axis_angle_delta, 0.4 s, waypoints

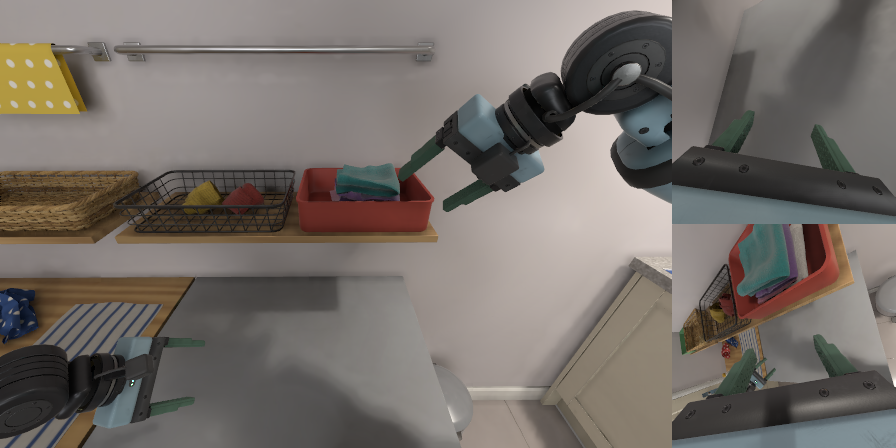R 503 -139 471, 46 50 -74, 1 -83 -56, 80. L 418 262 150, 52 -48 -71, -81 0 -58, 80. Base. Head 0 30. Camera 143 0 616, 87 0 -50, 0 -100 0

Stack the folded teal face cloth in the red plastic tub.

right position: -0.5 0.1 -0.4; rotation: 0.96 -0.03 0.27 0.7
left position: 0.0 0.0 0.0
base: 0.0 0.0 0.0
